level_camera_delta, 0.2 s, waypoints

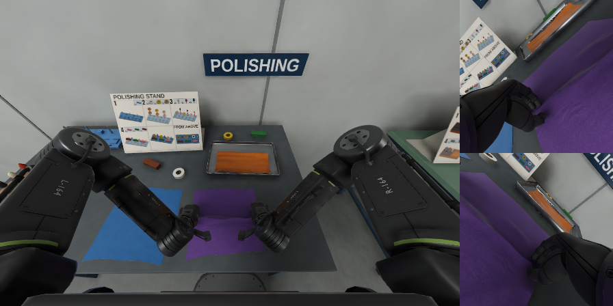R 93 612 212, 0 100 2, -5 -2 100, 15, tips 14 28 103, 17 55 104, 4 58 105, -11 54 102, -23 56 92. L -131 613 204, 0 100 2, 4 2 -100, 14, tips 13 -30 102, 18 -54 104, 3 -59 105, -11 -54 102, -23 -56 92. Base. Head 0 48. Camera 624, 0 74 67, 100 0 0

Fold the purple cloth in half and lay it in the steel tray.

R500501500500500500494t500503500i500498500m500497500r500498500l500498500 L500501499499500500496t500498500i500501500m500504500r500502500l500500500 B500500500
